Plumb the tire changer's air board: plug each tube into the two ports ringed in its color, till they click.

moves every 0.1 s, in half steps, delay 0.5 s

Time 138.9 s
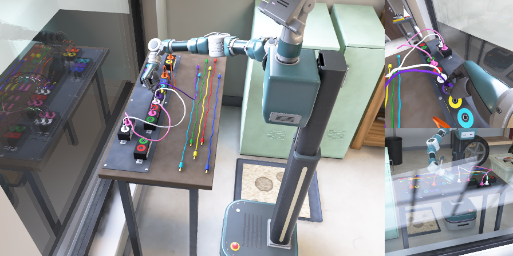C544 R455767589543572446419504442000t513537624i516558626m507545563r490543555l478542550e527713605

R504504496t504524490i504474489
R502498496t500502499i500497499
R502496496t500499500i500501500
R504494496t501500500i500502500
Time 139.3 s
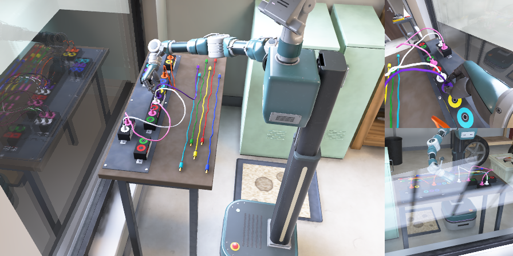C544 R455768589543572446419504442000t513538624i516559626m507545563r490543555l478542550e527714604

Rt501500500i500502500
R504492498t501499500i500503500
R502484500t501495499i499505499m500500502r500499502l500499501
R498472502t502495499i499503499m500499506r500498506l501498505
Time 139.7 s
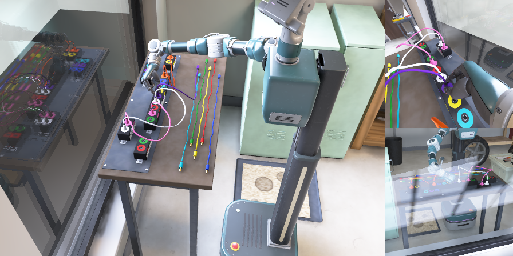C544 R455768589543572446419505441002t512535625i516559627m507545563r490543555l478542550e527713604

R491460511t502497499i499501499m500499504r500499504l500498504
R488448517t501500500m500499506r500499507l501499506
R489436511504502504500i500499500m500501504
R500428504509504507500m500501504r500499504l501499504
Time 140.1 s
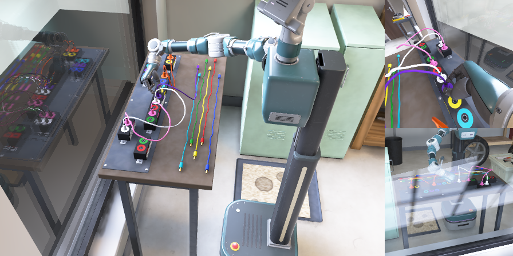C544 R455767589543572446419505441006t513533625i516562626m507545563r490543555l478542550e527713605

R510412501517508512500m500500502r500500502l500500502e558464561
R514398503524512516500m499500502l500500501e570454563
R530406523530518521500e591452568
R554432555537520525500m500500502e613460565
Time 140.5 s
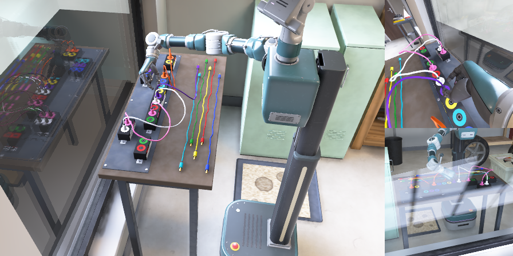C544 R452758592543572446419505442009t515530624i515564625m507544569r490541563l478540557e525710604

R574462583543522526500e633460561
R584482594547524526500m500499501
R586494594551524525500
R584498594552524523500
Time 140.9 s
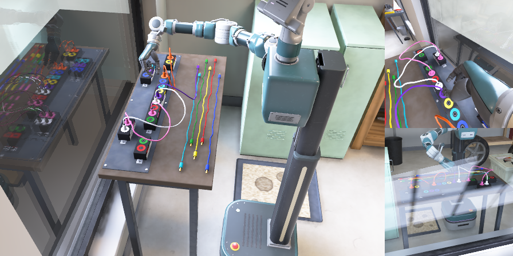C544 R454741593533583454415505447009t515530624i515564626m506544573r490540566l479539559e536702615

R583500592554524521500
R582500595556524519500
R581500593558524514500
R580500595557524513500
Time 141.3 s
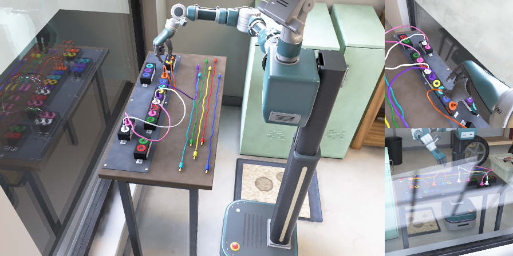C544 R467734612511597479407503464009t515530624i516564626m506544574r490540566l479539559e561694628

R580504595555522509500e579462482
R580506595555522507500e567470481
R566530582551520505500e541488488
R550562561547518504500e510500497
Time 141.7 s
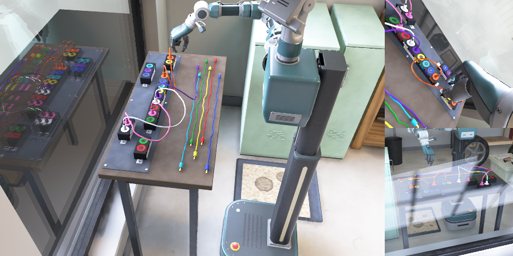C544 R483735633496598517402499480008t515530624i516563626m506543574r490540566l479539559e588684630

R530596539540516500500
R514612517534512499500
R500608504524508500500
R498596498
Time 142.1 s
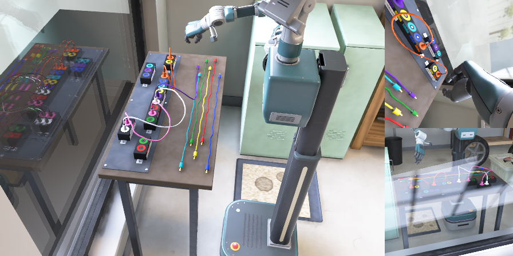C544 R499735654496584553400498496008t515530624i516563626m506543574r490540566l479539559e604677627

R500578498
R502558498502500500500
R502536498
R502516498
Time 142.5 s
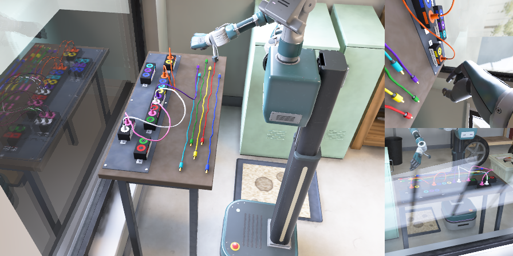C544 R505754662502568573400497505008t515530624i516563626m506543574r490540566l479539559e602679627

hold
hold
hold
hold
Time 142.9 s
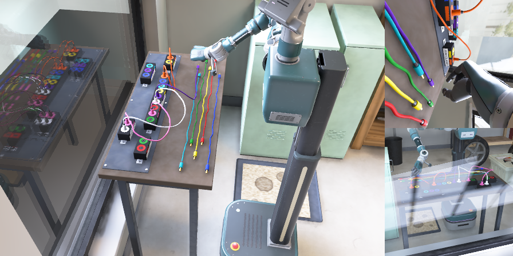C544 R505769662503566575400497506008t515530624i516563626m506543574r490540566l479539559e593685629

hold
R500498498
hold
R500498498
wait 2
R502514498
R502532498
R502540498500502500500
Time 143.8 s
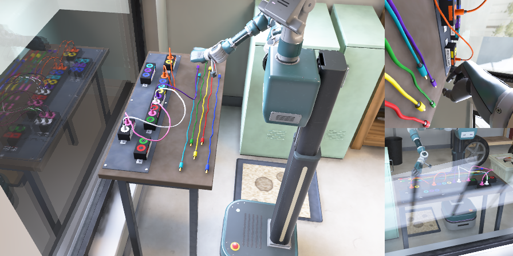C544 R504771662503566575400497506008t515530624i516563626m506543574r490540566l479539559e592686630

R502534498
R502526498
R502520496
R502516496
R502512498
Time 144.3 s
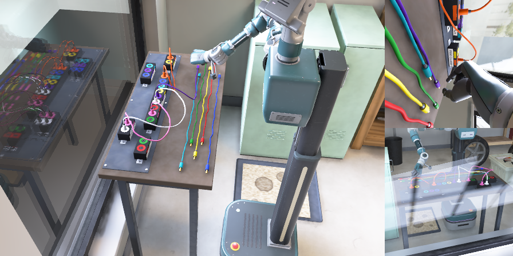C544 R504775662503566575400497506008t515530624i516563626m506543574r490540566l479539559e590687630

R502508498
R502506498
Rt502500501
hold
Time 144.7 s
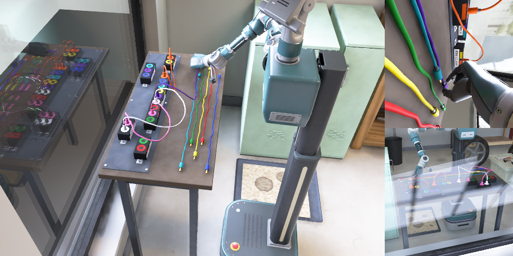C544 R504780662503566575400497507008t515530624i516563626m506543574r490540566l479539559e587690630

Rt503500501
Rt504500500
Rt503504500i500497500
Rt503506500i501495500
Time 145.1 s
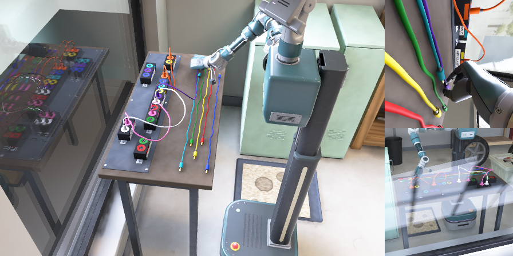C544 R504781662503565576400497507008t513530624i515563625m506543574r490540566l479539559e586691630

Rt502506500i501494500
Rt502507500i501493500
Rt502507499i501492499
Rt502506498i501492498
Rt503515494i503484493m500500497r500500498l500500498
Rt504524490i505475489r500500497
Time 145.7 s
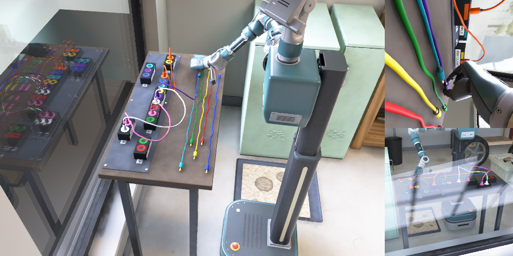C544 R504781662503565576400497507006t513532625i515563626m506543574r490540566l479539559e586691630

Rt504525490i505473488m500500497r500500497l501500497
Rm500500497r500500497
Rm500500497r500500497l501501498
Rm500500497r500500497l501501498
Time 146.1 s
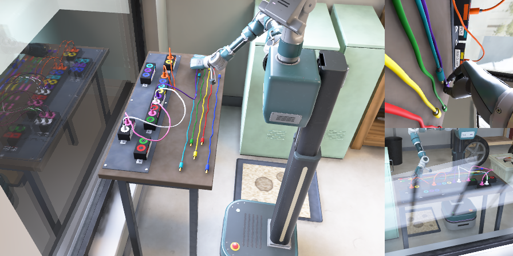C544 R504781662503565576400496507001t513535625i515560627m506543574r490540566l479539559e586691630

hold
R504504498m500500497r500501497l500500498
R502498498
R502486498500500500500m500500497r500501498l500500498
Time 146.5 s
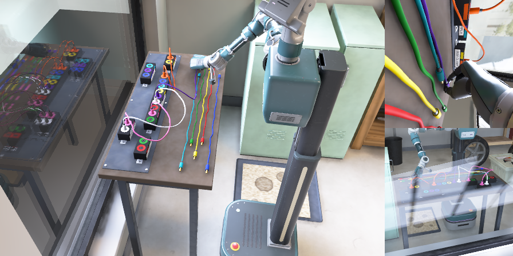C544 R504781662503565576400496507000t514537624i515560626m506544570r490540562l479539556e586691630

R502460498498502502500
R500428498494504503500t503520492i503477490m500501497r499501498l500501498
R502398500480508502500t502513495i502484494
R500378502464512501500t503510497i497487495r500501499
R496368504454514504500t508510497i494487495r500501499l500501500
